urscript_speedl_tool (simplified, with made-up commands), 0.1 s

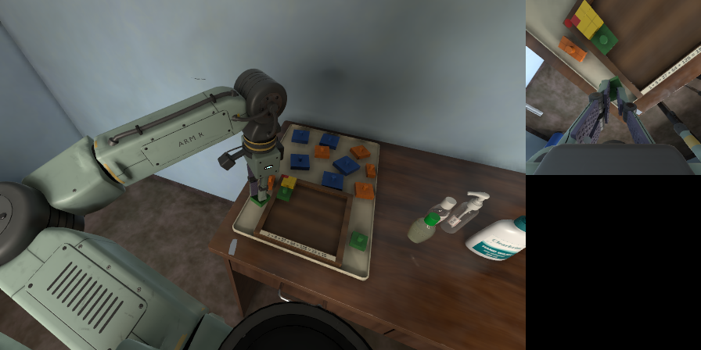R -6 425 348, 0 100 0, 39 0 -92, 11. Base. Camera 516, 0 73 69, 100 0 0

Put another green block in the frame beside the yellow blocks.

speedl(in_tool([0.075, -0.012, -0.002, -0.01, -0.01, 0.71]), a=5)
rq_move(240)
set_base([0.000, 0.000, 0.00])
